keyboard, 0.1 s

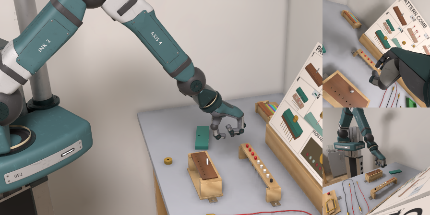R 150 699 1189, -1 100 0, 95 1 31, 5, tips 18 33 106, 18 61 108, 6 44 74. Base. Camera 837, -3 44 90, 100 6 0

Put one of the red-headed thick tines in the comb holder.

> d13 f8 w15 q1
